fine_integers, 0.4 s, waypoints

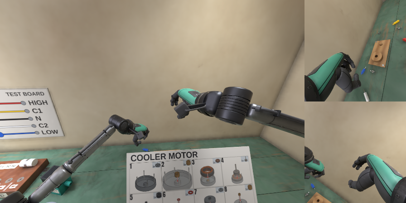R 518 -145 1178, 57 10 -82, 80 14 58, 43, tips 15 18 124, 24 75 125, 6 75 125, -10 40 66, -21 39 59. L 613 0 943, 12 -5 -99, -73 67 -12, 10, tips 17 -29 106, 18 -65 107, 6 -43 74, -10 -40 66, -22 -39 59. Base. Camera 136 -9 1368, 93 -9 -37, -9 -100 1
51845,-14538,117842,17209,20480,6554,4252,1472,1765,12433,2388,7501,12516,602,7533,12513,-1005,4027,6616,-2109,3895,5932,61262,-7,94284,-12274,27930,-1348,973,1722,-2943,10603,1753,-6498,10731,609,-4334,7388,-999,-4010,6591,-2171,-3861,5928,0,0,0

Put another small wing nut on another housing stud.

51866,-14529,117831,17208,20487,6559,4358,1462,1794,12430,2386,7506,12514,599,7496,12507,-1019,4050,6564,-2071,3898,5949,61440,-3463,85034,-13157,28612,59,988,1728,-2924,10605,1719,-6497,10720,600,-4336,7399,-1004,-4017,6606,-2066,-3859,5970,-7,-8,-2
